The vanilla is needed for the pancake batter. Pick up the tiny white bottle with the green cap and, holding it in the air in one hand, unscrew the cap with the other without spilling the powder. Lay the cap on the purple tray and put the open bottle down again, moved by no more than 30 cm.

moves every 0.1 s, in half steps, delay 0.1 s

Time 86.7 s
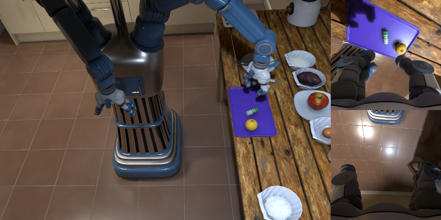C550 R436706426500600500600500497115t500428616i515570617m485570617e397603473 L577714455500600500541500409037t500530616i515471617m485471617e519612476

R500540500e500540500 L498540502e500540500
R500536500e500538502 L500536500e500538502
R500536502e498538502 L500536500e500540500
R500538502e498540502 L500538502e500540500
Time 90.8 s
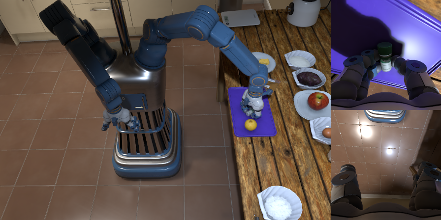C550 R435730426500600500600500497115t500428616i515570617m485570617e396629473 L577751455500600499541499409016t500519616i515481617m485481617e523645474

hold
hold
hold
hold
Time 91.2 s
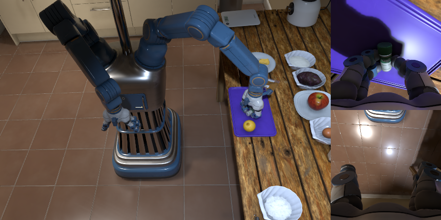C550 R435730426500600500600500497115t500428616i515570617m485570617e396629473 L577751455500600499541499409016t500519616i515481617m485481617e523645474

hold
hold
hold
hold
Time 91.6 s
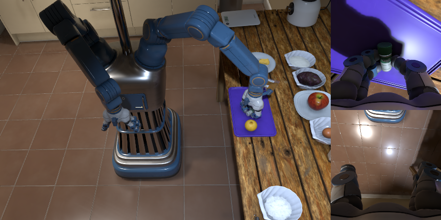C550 R435730426500600500600500497115t500428616i515570617m485570617e396629473 L577751455500600499541499409016t500519616i515481617m485481617e523645474

hold
hold
hold
Re479508489
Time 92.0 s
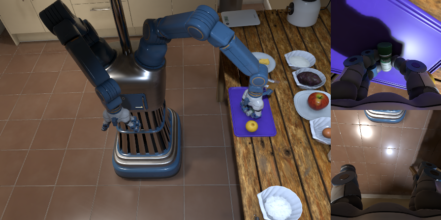C550 R435730426500600500600500497115t500428616i515570617m485570617e396629473 L577751455500600499541499409016t500519616i515481617m485481617e523645474

Re461516481
Re454522477
Re454526477
Re454530475
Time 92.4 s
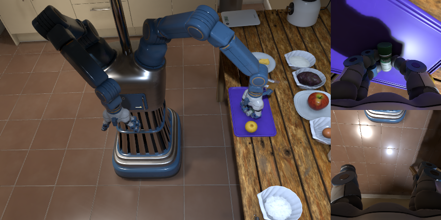C550 R435730426500600500600500497115t500428616i515570617m485570617e389632470 L577751455500600499541499409016t500519616i515481617m485481617e523645474

Re454534475
R500500500e454540475
Re456544475
Re458548477
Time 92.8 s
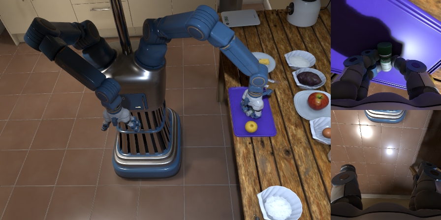C550 R435730426500600500600500496115t500428616i515570617m485570617e377641463 L577751455500600499541499409016t500519616i515481617m485481617e523645474

Re460554477
Re460560477
Re464564477
Re468572476
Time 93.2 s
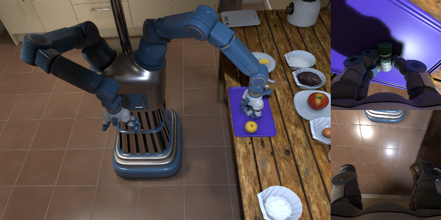C550 R435730426500600500600500496115t500428616i515570617m485570617e368654458 L577751455500600499541499409016t500519616i515481617m485481617e523645474

Rt500502500i500497500m500497500e474570480 L500496500
R502500500t500509500i500491500m500491500 L500478500504504494500
R508500501500502498500t500512500i500488500m500488500 L500458502507512485500
R514500503498504498500t500511499i500489499m500489499 L498450502510524473500
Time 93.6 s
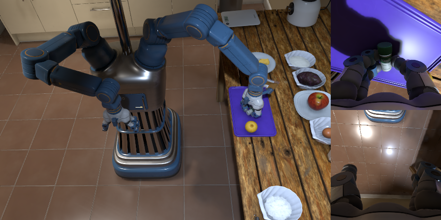C550 R436730426501600500600499496104t500436617i515562618m485562618e365663456 L577747455505600502537500407016t500519616i515481617m485481618e519642473

R522502500498508496500t500510499i500490499m500490499 L496452502513536461500
R532502500496512494500t500511500i500489500m500489500e516508493 L496458500515546453500
R540502499495514492500t500512500i500488500m500488500 L494462502515552451500
R550502500493516490500t500512500i500488500m500488500 L494468506511558451500
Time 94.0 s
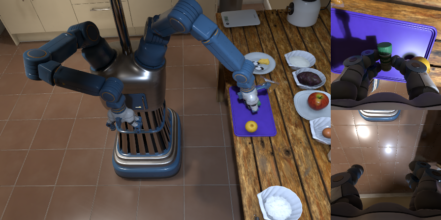C550 R442730426504600498599496489083t500446616i515552617m485552617e368664455 L576738455534594505511501401016t500519616i515481617m485481618e508635472

R560502502493518488500t500511500i500488500m500488500 L495474508507562455500
R569502505493522486500t500512500i500488500m500488500 L495478510503564460500
R577502507493526486500t500512500i500488500m500488500e541508491 L495484510499564462500
R585502508493528482500t500512500i500488500m500488500 L495490510493566464500
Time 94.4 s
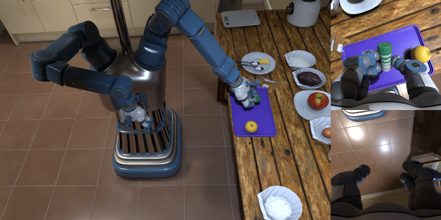C550 R457731427512599491595485472053t500461616i515537618m485537618e377665453 L575733457562576481460510409016t500519616i515481617m485481618e498627475

R593502511495528480500t500506500i500496500m500496500 L495494510490568469500e559494534
R601498517494532478500t500507498i500494499m500494499 L495496510486570473500e572508529
R608498520494534474500t500503500i500497500m500497500 L495500508482572477500e582528520
R614498526494536472500t500504499i500497499m500497499 L495502508479572481500e587548512
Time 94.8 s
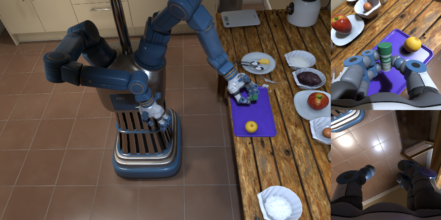C550 R476731429523596483584471454039t500469616i515531617m485531617e387666451 L573732459559562448426515435016t500519616i515481617m485481618e508627480

R619496534496540470500t500510496i500491497m500491497 L495506508475570486500e590566504
R623492541500542466500t500502500i500497500m500497500e579510508 L497508510471570490500e594584503
R626490547501542462500t500503499i500497499m500497499e581514512 L499510510467570492500e593596507
R626488555501542458500t500508497i500493498m500493498e586514518 L499512510466568496500
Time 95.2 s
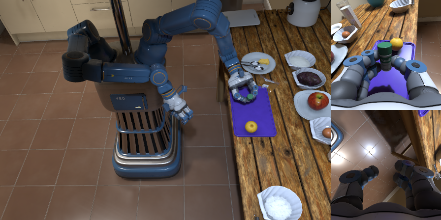C550 R503730437538588472558454433029t500474614i515526616m485526616e403667452 L572733461527543414404516478016t500519616i515481617m485481618e527640482

R627484563503544456500t500500501i500500501m500500501e588520524 L499512508464566503500e585590540
R625482567507544451500t500503499i500497499m500497499e590528528 L501510508462564507500e583582564
R625480569510542449500t500494503i500503502m500503502e591536536 L503506508462560507500e571578569
R627482565512540445500i500503501m500503501e593546543 L502504506467550508500e555570562
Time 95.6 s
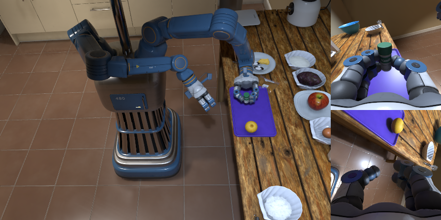C550 R530727451555574460516444419023t500477614i515523616m485523616e423672457 L571735463480517403403514522016t500519616i515481617m485481618e545659490

R625486559512538445500e594554551 L502502502475536510500e536556548
R608484554512532447500e578550553 L502500502486518505500
R584482548513526453500e562544548
R557480538511518463500
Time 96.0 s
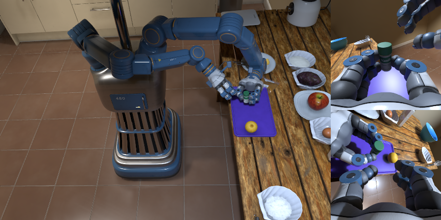C550 R557723465569552450470457415031t500472616i515526617m485526617e446684471 L572736463459501409410514541016t500519616i515481617m485481618e553671500

R534486528508512473500 L498500498500500500500
R515492515 L500500500
R502496504500502496500
hold
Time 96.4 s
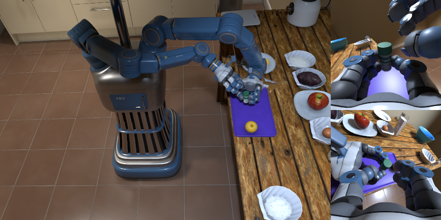C550 R562722469572545448461465415031t500472616i515526617m485526617e449686474 L572736463459500409410514541016t500519616i515481617m485481618e553671500

hold
R522508492500518502500t500501500
R539516487500534502500e566498581
R539518489502534500500i500499500m500499500e565492590
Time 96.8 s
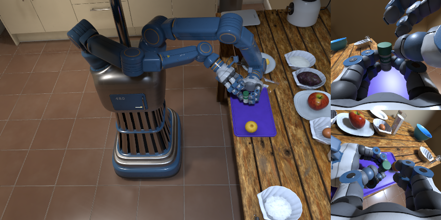C550 R565723467567546442454465419031t500473616i515526617m485526617e452687477 L571736463459501409410514541016t500519616i515481617m485481618e553671500

R527512484502526498500t500501500i500498500m500498500e545500573
R515510483t500503499i500499500m500499500e527508544
R509506487500504500500t500502500i500499500m500499500
R506500494t500505500i500496500m500501500
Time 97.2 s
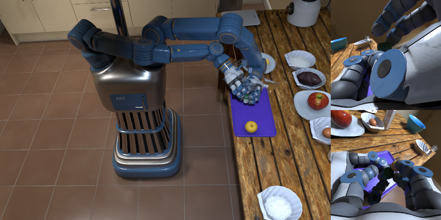C550 R570726464558546433442465426028t500474616i515525617m485525617e463687492 L572736463459501409410514541016t500519616i515481617m485481618e553671500

R502500498
Rt500505500i500495500
Rt500505500i500495500
Rt500505500i500495500
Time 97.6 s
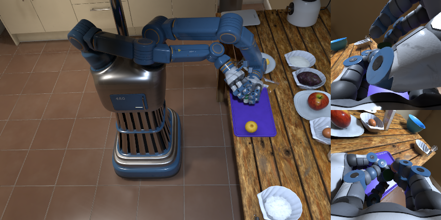C550 R571726463558546433442465427022t500479616i515521617m485526617e463688493 L572736463459501409410514541016t500519616i515481617m485481618e553671500

Rt500505500i500495500
Rt500505500i500495500
Rt500505500i500495500
Rt500500499i500493502
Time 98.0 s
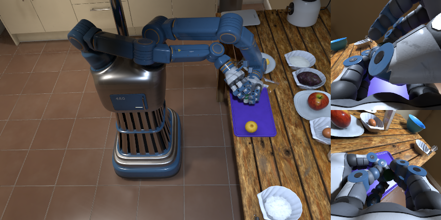C550 R571726464558546433442465427014t500484616i515516618m485526617e463688493 L572736463459501409410514541016t500519616i515481617m485481618e553671500

Rt500499499i500493502
Ri500492500
hold
Rt500503499i500497498m500498499
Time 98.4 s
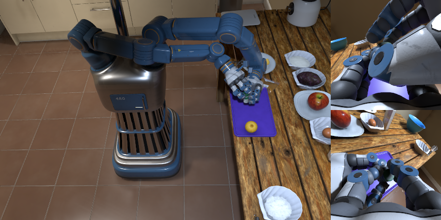C550 R571726464558546432442465427012t500483616i515510620m485526617e463688493 L572736463459501409410514541016t500519616i515481617m485481618e553671500

Rt500507496i500495496m500495498
Rt500511494i500493495m500491497
Rt500509495m500493498
Ri500497498m501493497
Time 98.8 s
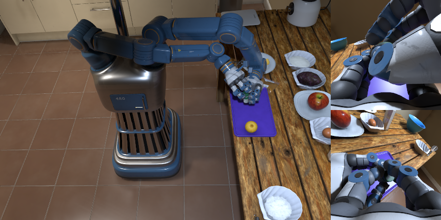C550 R571726463558546433442465427004t500487614i515503615m484525617e463688493 L572736463459501409410514541016t500520616i516482617m485481618e553671500

Rt500504498i500500501m502494498
Rt500501500i500503503m502496499
Ri500503502
Rt500502499 Lt500492496i500505498m499506497
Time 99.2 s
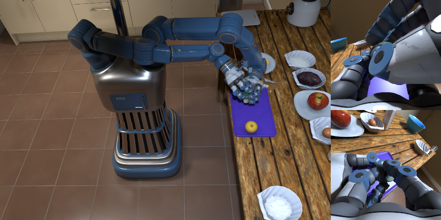C550 R571726464558546433442465427006t500486615i515505617m484525617e463688493 L572736463459501409410514541016t500519616i515482617m485481618e553671500

Rt500503498i500500501 Lt500497499i500502499m500502499
Lt500501500i500499500m500499500
Lt500501500m500499500
Rm501495498 Lt500502500i500498500m500498500
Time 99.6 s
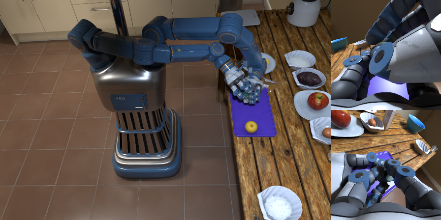C550 R571726463558546432442465427007t500486615i515506619m484525617e463688493 L572736463459501409410514541018t500521616i515480617m485480618e553671500

Lt500502500i500498500m500498500
Rt500505499i500497499m501493498 Lt500506500i500494500m500494500
Lt500508500i500492500m500493500
hold
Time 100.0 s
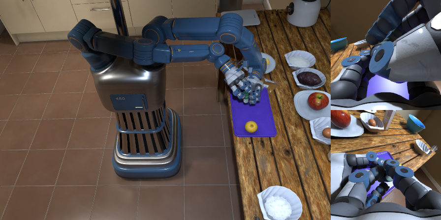C550 R571726463558546432442465427006t500487615i515504618m484525617e463688493 L572736463459501409410514541025t500525616i515477617m485476618e553671500

hold
Rt500505497m502492497
hold
Lt500502500i500498500m500498500
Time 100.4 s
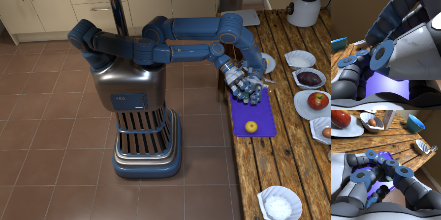C550 R571726464558546432442465427004t500487615i515503617m484525618e463688493 L572736463459501409410514541035t500530616i515472617m485472618e553671500

L494500498t500504500i500496500m500496500e502496506
L488500497498502502500e503496508
L486500497496502504500e503498510
L488500499e503498510
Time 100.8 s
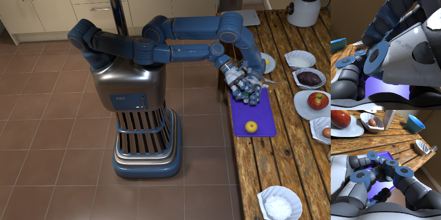C550 R571726464558546432442465427004t500487615i515503617m483525618e463687493 L570736462458499409410513542042t500533616i515469617m485468618e554671501

L492498501e503496508
L496498500500500502500
L500500500
Rt500504498i500499500m503492497
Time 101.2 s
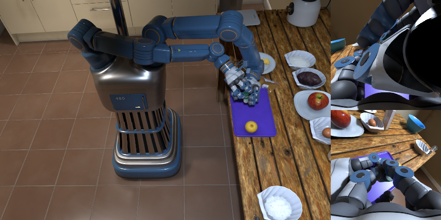C550 R571726464558546432442465427004t500487615i515503617m483525618e463687493 L569736463458498409410512541043t500534616i515468617m485468618e554670502

hold
Lt500499500
Lt500497501i499502501m499501501
Lt500480501i498500505m499502504
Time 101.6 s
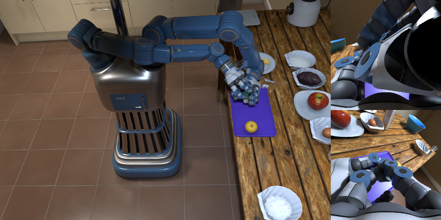C550 R571726463558546432442465427004t500487616i515502617m484525618e463687493 L569736462458498409410512541042t500533617i515468618m485468618e554670502

Lt500467496i498503507m499505506
Lt500460488i498507505m500509505
Lt500471489i498508502m500508502
Li499506500m500507500
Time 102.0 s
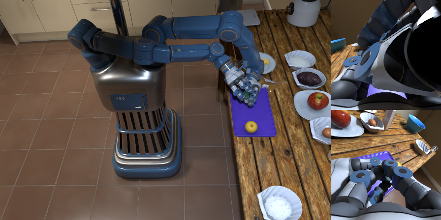C550 R571726463558546433442465427004t500487616i515502616m484525617e463687493 L569736462458498409410512542013t500504616i513470624m484466625e554670502

Lt500485490i499504500m500511499
Lm500512499
Lt500485489m500515498
Rt499506497i500499500m503491497 Lt500484488i499507499m500518498
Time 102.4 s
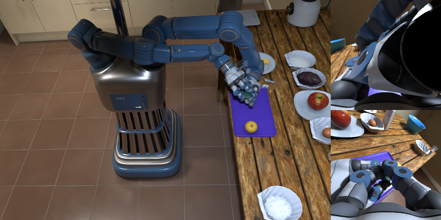C550 R571726463558546433442466426004t500487616i515502616m484525618e463687494 L568736462458498409410512542015t500503616i513468625m484462626e554670502

Rt499508496i500498499m503490496 Lt500482486i498508499m500520497
Rt499509495i500497498m503489495 Lt500481485i498509499m500521497
Rt499510494i500496498m503488495 Lt500479483i498510499m501523496
Rt499511493i500495497m503487494 Lt500478481i499511498m501524495
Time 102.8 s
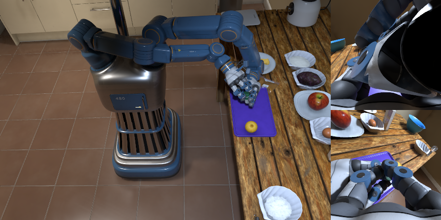C550 R571726463558546433442466426003t500487616i516501616m484525618e463687494 L568736462458498409410512542015t500503615i512467626m484463626e554670502

Rt499511493 Lt500477480i499516497m501525495
Rt499511493m503486494 Lt500476478i499518496m501526494
L502498500500500500500t500475476i498519496m501527493
Lt500474475i498520495m501528493
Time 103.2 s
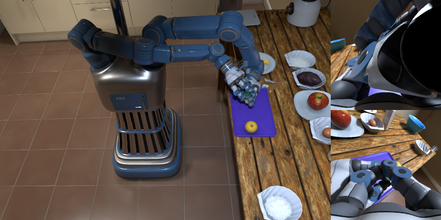C550 R571726463558546433442466426002t500488616i516500615m484525618e463687494 L568736462458498409410512542013t500503615i513469625m484465626e554670502

Lt500473473m502528493
Lm502530492
Li498520495m502531491
Lt500472472i498522494
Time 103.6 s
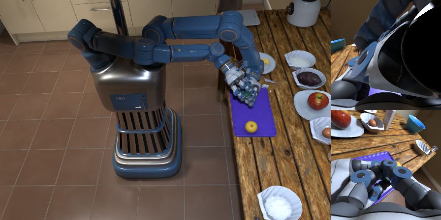C550 R571726464558546433442465426002t500488616i516499615m484525618e463687494 L568736462458498409410512542013t500503615i513469625m484465626e554670502

Li498521495m502532490
Lt500472471i498521494m502533489
Li498522494m502534488
Li498524493m502535487
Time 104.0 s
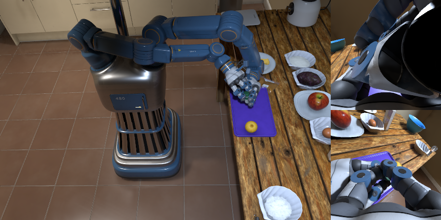C550 R571726464558546433442465426002t500488616i516499615m484525618e463687494 L569736462458498409410512542011t500503615i513470625m483468625e554670502

Rt499510494m505486494 Lt500471470i498524493m503536487
Li498525492m503536486
Lt500471469
Li498526492m504538485
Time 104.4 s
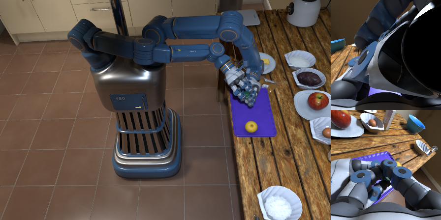C550 R571726464558546433442466426002t500488616i516499615m484525618e463687494 L569736462458498409410512542011t500503615i512470625m483468625e554670502

Li498526491
Lt500471468i498527491m504539484
Li498528490m504540484
Rt499514490i499493495m504483491 Lt500470467m504540483
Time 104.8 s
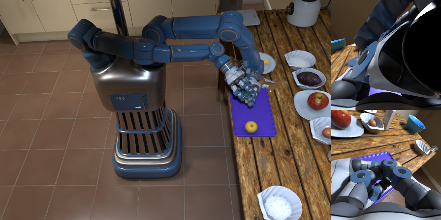C550 R571726464558546433442466426002t500488616i516499615m484525618e463687493 L569736462458498409410512542011t500503616i512471625m483469625e554670502

Rt499518486i499489492m504479488 Li498528489m504540482
Rt499518486 Lt500469466i498528489m505539483
Rt499519487i499489492m504478488 Lm505540482
R498500500t499519487m505478488 Lt500469465i497528489m505540482
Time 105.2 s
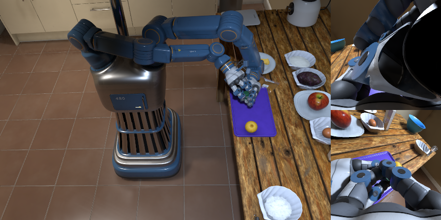C550 R571726464558546433442465426000t500488615i516497614m484525618e463687494 L569736462458498409410512542009t500504616i513473624m483470625e554670502

Rt499518487
Rt499518486 Lm505540481
Rt499518486 Lt500469465i497529489m506540481
Rt499518486i498493494 Li497529488m506540480
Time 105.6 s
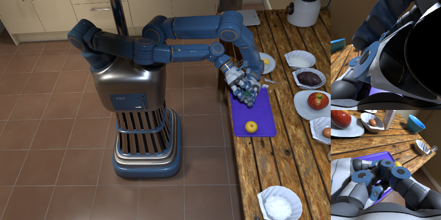C550 R571726464558546433442465426000t500489615i517495612m483525618e463687494 L569736462458498409410512542009t500504616i512473624m483471625e554670502

Rt499518486m506477487 Li498530488
Rt498517487 L500500502m506539480
Rt498517487 Li497530487m506538481
Rt498517487 Lt500468465
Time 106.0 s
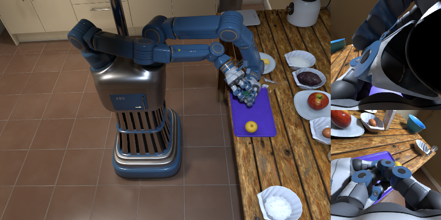C550 R571726464558546433442465426000t500489615i518494611m483525618e463687493 L569736462458498409410512542009t500505617i513474625m483473624e554670502

Rt498517487
Rt498517487 Li497530487m507538481
Rt498517487i497495496
R500500500496482502500t498517487 Li497530486
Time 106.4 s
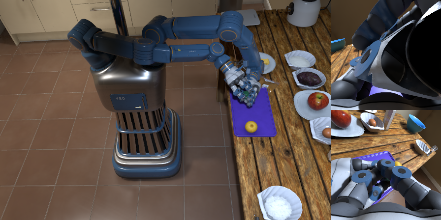C550 R571726464558546433442465426000t500489615i518494611m483525618e463687493 L569736462458498409410512542009t500505617i513474624m483473624e554670502

R498500500490454505500t498517487
R492500499486438507500t498517487 Li497530486
R492502499485436509500t498517487m509477487 Lm508537481
R494502500487438509500t498517487m511478488
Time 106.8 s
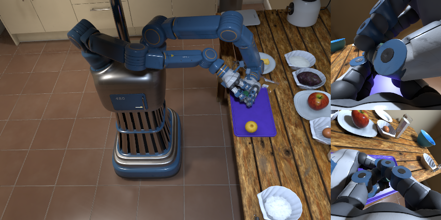C550 R570726464575545452470457415000t500489615i518494612m480523617e456684482 L568736462458498409410512541007t500506617i513476624m483475624e554670502

R494504500488440507500t498517486m513479488 Lt500467464
R494504498490448507500t498517486 Lt500467465
R494504498492460505500t498518486m515480489 Lt500467464m509536481
R496502500494474502500t497518486m516481490 Lt500467465
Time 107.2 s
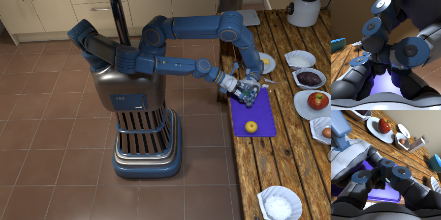C550 R569726464587546482509449414000t500489616i518494611m477521615e447679473 L568737462458498409410512541007t500506617i512477624m483475624e554670502

Rt497518486 Lt500467464
Rt497518486m518482491 Lt500467465
R498502498t497518486 Lt500467464
Rt497518485m519482490 Lt500467465m510535482
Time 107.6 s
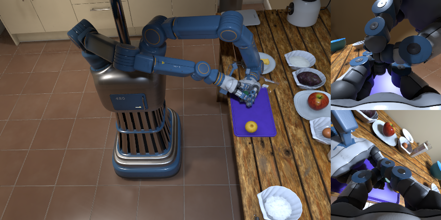C550 R569726464588546486513448415000t500489616i518494611m477521615e447677473 L569737462459498409410512541007t500506617i512477624m483475624e554670502

Rt496518485 Lt500467464i496528487
Rt496518485m520482490 Lt500467465
Rt496518485 Lt500467464
Rt496518485m521482490 Lt500467465i496527488
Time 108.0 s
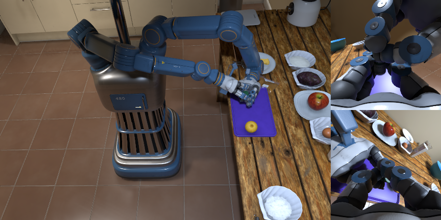C550 R569726464588546486513448415000t500489616i518494611m477521615e447677473 L569736462459498409410512541007t500506617i512477624m483475624e554670502

Rt495518485 Lt500467464m511536481
Rt495518485m522482489
Rt495518485
Rt495518485m522482489
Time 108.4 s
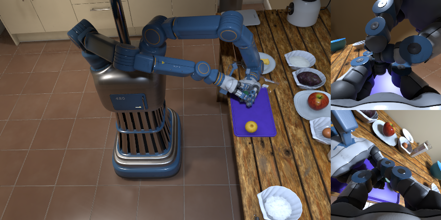C550 R569726464588546486513448415000t500489616i518494611m478521615e447677473 L569736462459498409409512541007t500506617i512477624m483476624e554670502

Rt495519485m523482489 Li496526488
Rt495519485
Rt494519485 Lm511535481
Rt494519485m523482489
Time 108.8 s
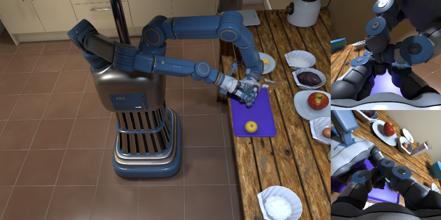C550 R569726464588546486513449415000t500489616i518494611m478521615e447677473 L569736462459498409409512541007t500506617i512477624m483476624e554670502

Rt494519485 Li496525489
Rt494519484 Lt500467464m512535481
Rt494519484m523482488
Rt494519484 Li496524489
